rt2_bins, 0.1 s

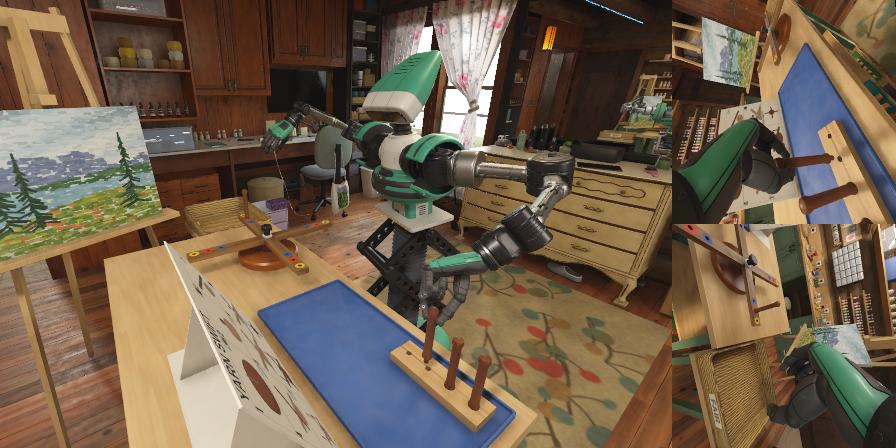R 438 -390 279, 37 -34 -86, 69 72 1, 53, tips 15 13 124, 21 80 126, 4 81 125, -12 81 122, -27 83 109. L 356 628 147, 47 29 -83, -52 86 1, 4, tips 15 -33 124, 16 -59 125, 7 -44 65, -9 -41 57, -21 -40 52. Base. Camera 707 1015 536, -34 -86 -39, -93 37 1

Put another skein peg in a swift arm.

0 128 128 128 128 128 128 115 128 128 128 128 128 128 128 128 128 128 128 128 128 128 128 139 114 133 128 128 128 255 128 128 128 128 128 128 128 127 127 127 127 128 128 127 127 128 128 128
